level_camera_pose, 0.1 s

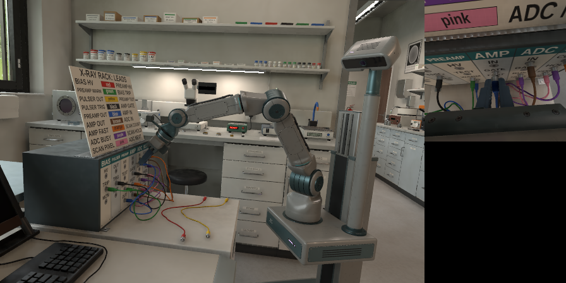R -254 257 1107, -61 79 8, 14 1 99, 12. Base. Camera 439, 1 15 99, 100 -6 0
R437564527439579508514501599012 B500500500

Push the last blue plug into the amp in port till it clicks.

R436564527439579508515501599000
